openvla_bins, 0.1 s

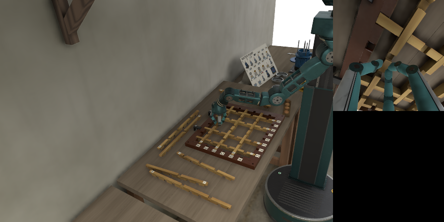R 344 82 1787, 12 85 51, 81 22 -55, 8, tips 0 -23 151, 6 3 148, -6 3 148. Base. Camera 1072, -12 -84 -52

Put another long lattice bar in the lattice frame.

128 128 128 128 128 128 25 128 128 128 128 128 128 128 128 128 128 128 128
